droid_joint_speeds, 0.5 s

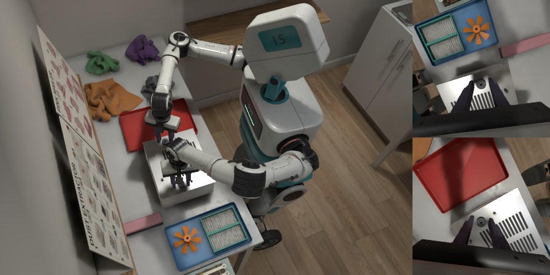R joints 97 28 -93 97 -83 89 -169, 459 -98 137, 0 1 -100, -84 54 0, 43. L joints 127 20 -132 102 -56 61 146, 440 109 137, -1 0 -100, 100 -7 -1, 43. Torso joints 337. Base. Camera 541 709 1386, -17 -52 -84, -96 26 3

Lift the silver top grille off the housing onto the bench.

[0.10, 0.03, 0.09, 0.10, 0.04, 0.00, 0.41, 0.66, 0.14, 0.15, 0.02, 0.05, 0.04, 0.13, -0.08, 0.69, 0.000, 0.000, 0.000, 0.000]
